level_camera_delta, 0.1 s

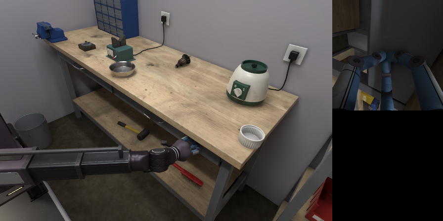R 151 687 643, 65 37 66, 49 -87 1, 2, tips 0 -12 147, 7 2 144, -9 2 144. Camera 727, 2 61 79, 100 -3 0

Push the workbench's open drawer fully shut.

R499501502500500500507t500500500i504506504m497506503
